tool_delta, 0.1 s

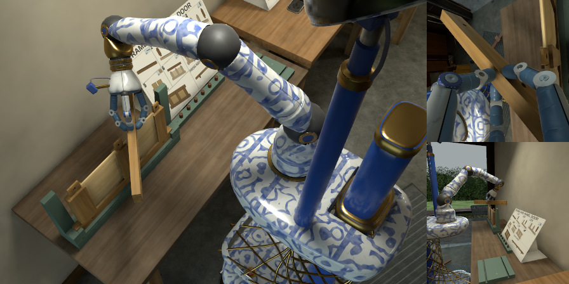R -218 910 684, 12 73 -68, -12 69 72, 14, tips 0 -11 143, 15 6 145, -16 6 145. Base. Camera 1242, 0 82 57, 100 0 0

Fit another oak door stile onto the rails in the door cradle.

R524495499500515514499t500500500i468494479m532495479 B500500500
